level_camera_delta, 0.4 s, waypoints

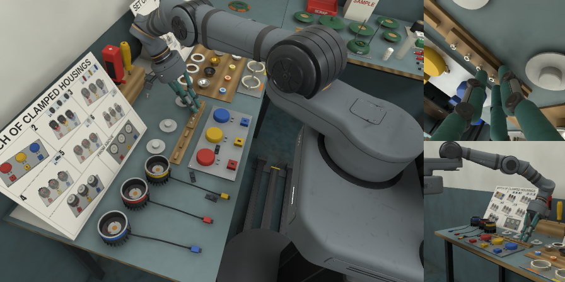R 6 690 701, 52 83 -17, -78 55 30, 19. Base. Camera 1521, 8 78 62, 99 -10 0

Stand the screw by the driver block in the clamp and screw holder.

R499349500500500500500 B500500500
